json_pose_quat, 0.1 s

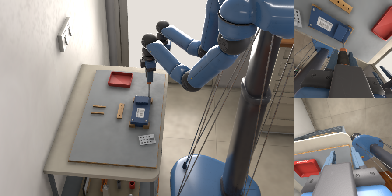R 310 -453 101, 0 0 -100, -100 9 0, 50. L 381 -182 190, 0 0 -100, 22 -98 0, 33. Base. Camera 376 1392 1468, 1 -74 -67, -100 -1 0
{"right": {"position": [0.310, -0.453, 0.101], "rotation": [0.001, -0.675, 0.738, 0.001], "gripper": 0.050}, "left": {"position": [0.381, -0.182, 0.190], "rotation": [0.001, -0.994, -0.110, 0.001], "gripper": 0.033}, "base": [0.000, 0.000, 0.000]}

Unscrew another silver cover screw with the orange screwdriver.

{"left": {"position": [0.381, -0.182, 0.188], "rotation": [0.001, -0.935, -0.356, -0.003], "gripper": 0.000}}
